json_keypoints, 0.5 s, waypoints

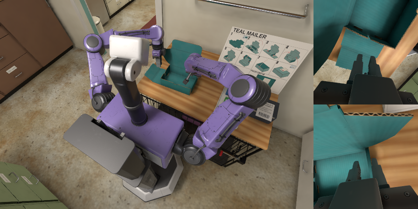R 533 -73 101, 49 1 -87, 3 -100 1, 28. L 502 174 116, -7 -7 -100, -96 -27 8, 17. Base. Camera -126 -226 798, 43 31 -85, 50 -86 -7
{"right": {"points": [474.4, -73.9, 206.0, 532.3, -48.8, 101.1, 533.7, -96.9, 101.5]}, "left": {"points": [509.8, 181.8, 235.2, 484.0, 168.9, 117.3, 519.3, 178.7, 114.2]}, "base": [0.0, 0.0, 0.000]}

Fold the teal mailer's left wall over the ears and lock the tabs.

{"right": {"points": [512.7, -26.6, 151.8, 512.1, 3.7, 31.9, 514.4, -56.4, 31.7]}, "left": {"points": [537.6, 343.3, 190.0, 532.5, 285.7, 84.3, 536.1, 303.8, 76.2]}, "base": [0.1, 0.0, 0.000]}
